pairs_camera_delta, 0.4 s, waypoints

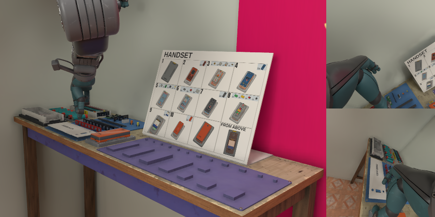R -266 18 1051, -2 98 18, -33 -17 93, 40, tips 15 9 116, 15 84 116, 6 44 74, -10 40 66. L -174 -362 1132, -2 98 18, -72 11 -68, 96, tips 15 12 123, 21 -106 124, 4 -106 125, -13 -107 122. Base. Camera 296, 2 -98 -18

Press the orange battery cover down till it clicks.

done
